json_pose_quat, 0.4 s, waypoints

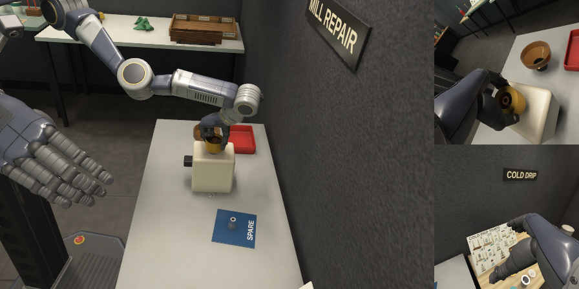R 426 -358 502, 57 25 -78, 69 -67 28, 96, tips 15 -12 123, 21 106 124, 4 106 125, -13 107 122, -28 104 102. L 541 168 185, 0 -1 -100, 83 -55 0, 51, tips 16 -13 125, 24 -79 125, 7 -79 125, -10 -43 55, -22 -42 51. Base. Camera 632 -660 800, -8 80 -60, 99 15 7
{"right": {"position": [0.426, -0.358, 0.502], "rotation": [0.009, 0.853, 0.406, 0.328], "gripper": 0.096, "thumb": [0.015, -0.012, 0.123], "index": [0.021, 0.106, 0.124], "middle": [0.004, 0.106, 0.125], "ring": [-0.013, 0.107, 0.122], "little": [-0.028, 0.104, 0.102]}, "left": {"position": [0.541, 0.168, 0.185], "rotation": [0.002, 0.880, 0.474, -0.003], "gripper": 0.051, "thumb": [0.016, -0.013, 0.125], "index": [0.024, -0.079, 0.125], "middle": [0.007, -0.079, 0.125], "ring": [-0.010, -0.043, 0.055], "little": [-0.022, -0.042, 0.051]}, "base": [0.000, 0.000, 0.000]}

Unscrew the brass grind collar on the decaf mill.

{"right": {"position": [0.425, -0.357, 0.502]}, "left": {"position": [0.541, 0.168, 0.186], "rotation": [-0.001, 0.883, 0.468, -0.003], "gripper": 0.057, "thumb": [0.016, -0.010, 0.125], "index": [0.025, -0.082, 0.126], "middle": [0.007, -0.083, 0.126]}, "base": [0.000, 0.000, -0.001]}
